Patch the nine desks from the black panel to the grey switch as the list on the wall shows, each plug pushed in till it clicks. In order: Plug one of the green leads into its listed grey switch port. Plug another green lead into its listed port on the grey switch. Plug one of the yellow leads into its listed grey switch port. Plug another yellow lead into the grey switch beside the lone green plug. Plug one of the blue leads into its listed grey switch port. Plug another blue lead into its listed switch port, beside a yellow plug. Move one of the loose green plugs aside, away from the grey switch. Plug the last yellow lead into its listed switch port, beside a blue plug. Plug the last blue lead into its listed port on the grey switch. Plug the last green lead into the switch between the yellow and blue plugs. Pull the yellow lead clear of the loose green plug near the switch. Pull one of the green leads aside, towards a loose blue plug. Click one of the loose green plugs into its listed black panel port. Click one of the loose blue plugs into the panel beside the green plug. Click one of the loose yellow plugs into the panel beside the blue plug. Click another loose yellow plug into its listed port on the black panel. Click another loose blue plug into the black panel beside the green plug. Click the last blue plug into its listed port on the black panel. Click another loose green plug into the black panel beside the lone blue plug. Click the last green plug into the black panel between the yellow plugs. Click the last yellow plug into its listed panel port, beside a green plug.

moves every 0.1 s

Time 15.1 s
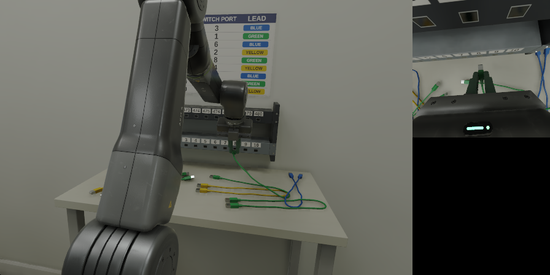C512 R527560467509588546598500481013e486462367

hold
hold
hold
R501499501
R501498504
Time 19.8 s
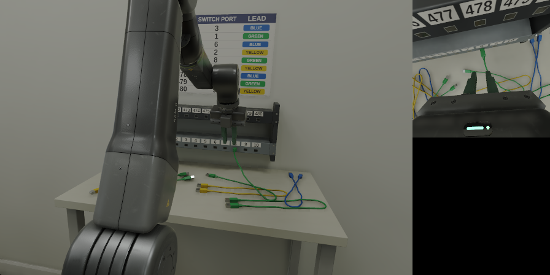C512 R520550460511594533595500468020e482460361

R453505477481518508500
R447511488485520507500
R446516500494521503500
R450521510503521498500
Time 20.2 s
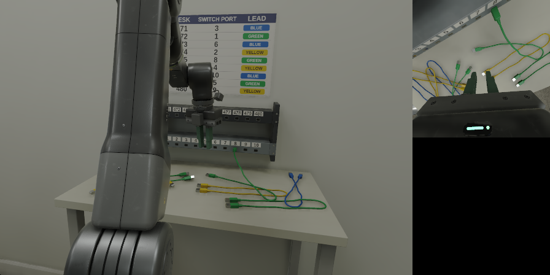C512 R499555455509599511581499442020e476461365

R456524517510519492500
R463526521513516488500
R472526519514513487500
R481524514512509488500
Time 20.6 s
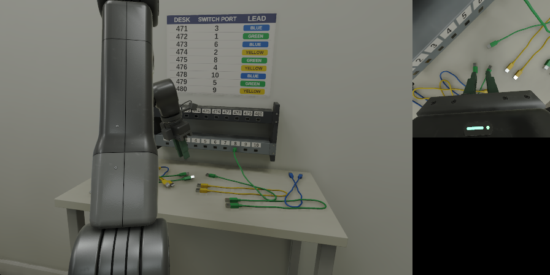C512 R482566463529593523564499423020e466464371

R489518508508505492500
R495512503505502496500
R498505500
hold
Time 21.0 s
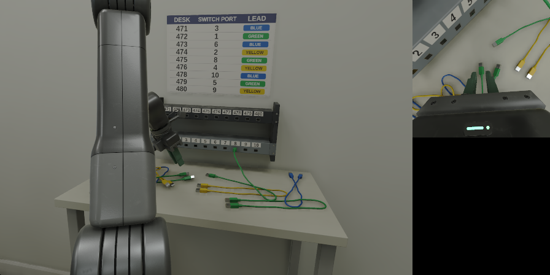C512 R479572465538588528560500420020e462466375

R501499499
hold
hold
hold
hold
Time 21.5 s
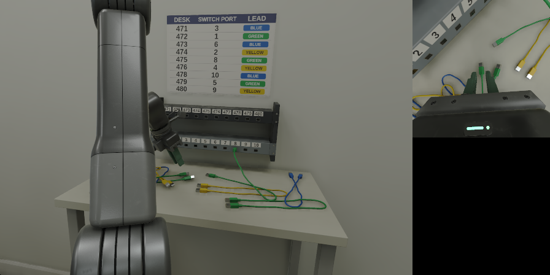C512 R479572465537588529560500420020e462466375

R502499499
hold
hold
hold
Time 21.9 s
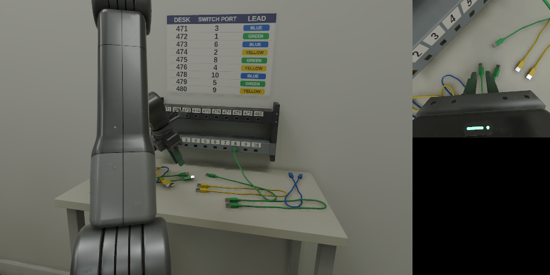C512 R479572465537588529560500420020e463466375

R502503500502501497503
R503508501504501494500
R505513503506500492500
R506515504507500491500
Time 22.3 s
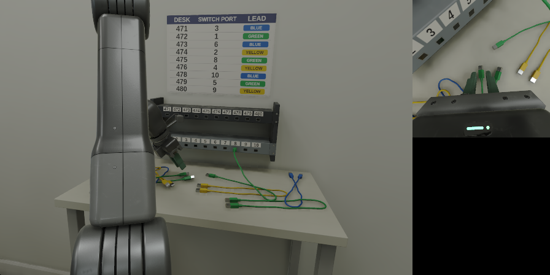C512 R481576467546582534560500420024e461468378

R504510502505500494500
R502505500
R502506499
R502511500501500499500
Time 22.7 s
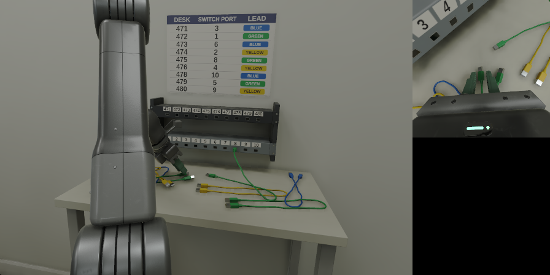C512 R482580467549579536560500420023e460470381

R501511500
R501507499
R501502499
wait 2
R500499499500500500477
hold
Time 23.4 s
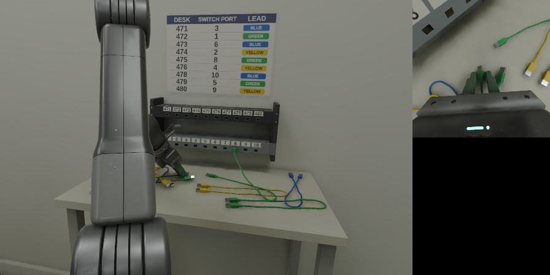C512 R482583468550579537560500420023e460471383

hold
hold
hold
hold
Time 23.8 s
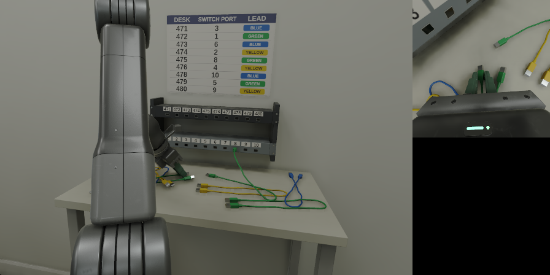C512 R482583468550579537560500420015e460471383

hold
hold
R500494499
R500488499500499501500
R497477499499496504500
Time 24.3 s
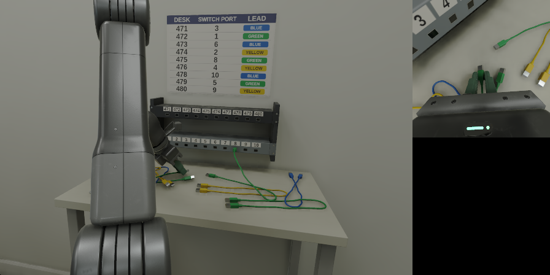C512 R482579467548579537561500421015e460470382

R493467500497492508500
R487458500494487512500
R481454500492482515500
R474457501495476515500
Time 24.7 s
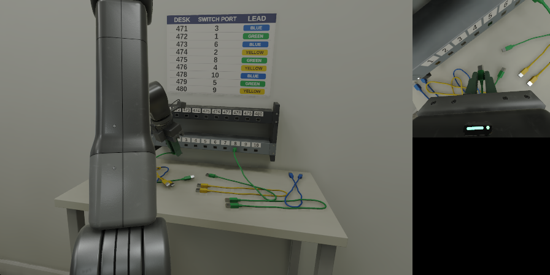C512 R475561468523589538577507436015e465463368

R470465503501472514500
R470480506508473514500
R474495509514476513500
R482507514517484511500
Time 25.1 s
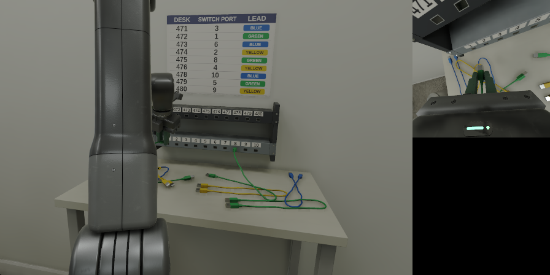C512 R462554472489583554591530472015e468459360

R490513518517491509500
R498514520513497505500
R503511520509500501500
R504507515506501500500
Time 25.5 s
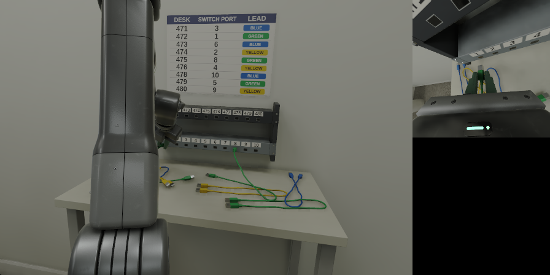C512 R462560481482572567590540482015e469462366

R503503509504501500500
R501501504
hold
hold
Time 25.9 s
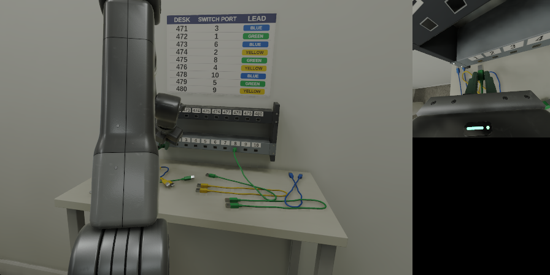C512 R462561483482570569590540482015e468463369

hold
hold
hold
R501498501
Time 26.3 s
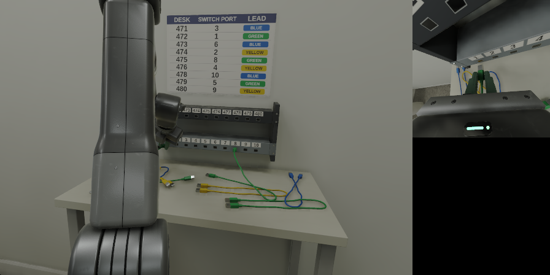C512 R462561483482570569590540482015e468463369

R502498503500499500500
R502499504
R501499504
R501499504
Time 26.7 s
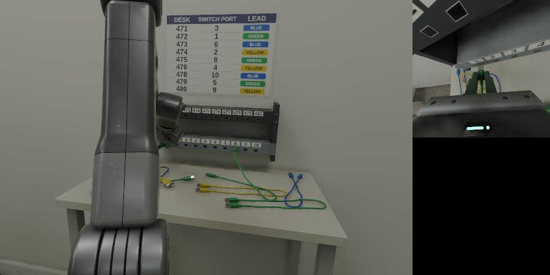C512 R462560485482570569590540483015e469463370

R502499504
R502499504
R501500504
R501500505
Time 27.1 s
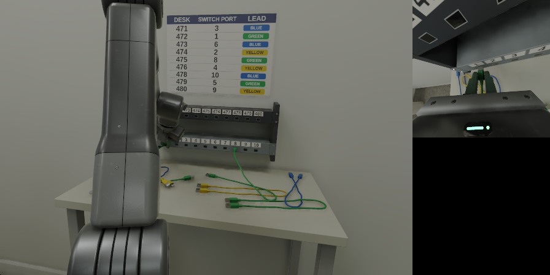C512 R463560487482571568590540483015e469464372

R501500506
R501499507
R502499509
R502499511
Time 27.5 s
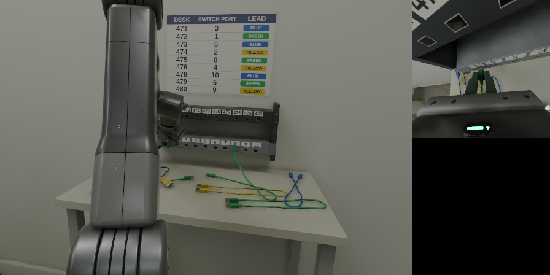C512 R463561487481572567590539483015e469464373

R502499512
R502499512
R502499509
hold
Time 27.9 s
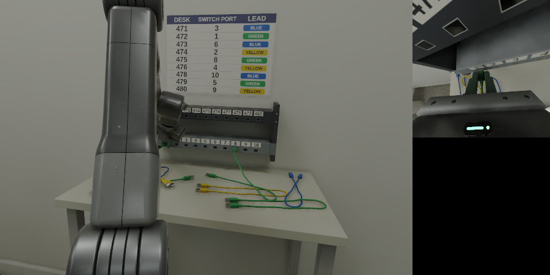C512 R463561489481572567590540483015e469465374

hold
R502498509
R502498510
R503498511
